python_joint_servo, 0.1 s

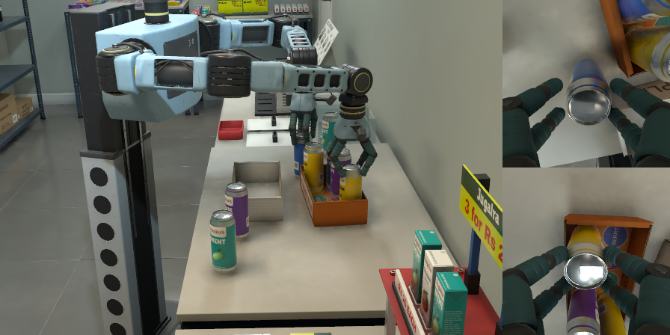R joints 92 8 -103 56 -81 81 20, 573 -46 131, 0 0 -100, -89 -45 0, 35, tips 19 -26 130, 19 25 131, -19 21 130, -19 -22 130. L joints 85 55 -93 122 -96 86 -21, 394 174 126, 0 0 -100, 2 -100 0, 48, tips 19 32 131, 19 -32 131, -19 -32 131, -19 32 131. Torso joints 682. Base. Camera 849 -1466 699, -33 87 -36, 94 34 -3
right.servo_j([1.614, 0.143, -1.795, 0.985, -1.417, 1.414, 0.357])
right.gripper.move(0.035)
right.move_thumb(0.019, -0.026, 0.130)
right.move_index(0.019, 0.025, 0.131)
right.move_middle(-0.019, 0.021, 0.130)
right.move_ring(-0.019, -0.022, 0.130)
left.servo_j([1.487, 0.956, -1.624, 2.136, -1.678, 1.494, -0.360])
left.gripper.move(0.048)
left.move_thumb(0.019, 0.032, 0.131)
left.move_index(0.019, -0.032, 0.131)
left.move_middle(-0.019, -0.032, 0.131)
left.move_ring(-0.019, 0.032, 0.131)
torso.move(0.682)
base.move(0.000, 0.000, 0.000)

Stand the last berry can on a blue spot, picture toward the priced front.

right.gripper.move(0.020)
right.move_thumb(0.019, -0.015, 0.127)
right.move_index(0.019, 0.006, 0.125)
right.move_middle(-0.019, 0.007, 0.125)
right.move_ring(-0.019, -0.007, 0.125)
left.gripper.move(0.040)
left.move_thumb(0.019, 0.026, 0.131)
left.move_index(0.019, -0.026, 0.131)
left.move_middle(-0.019, -0.026, 0.131)
left.move_ring(-0.019, 0.026, 0.131)
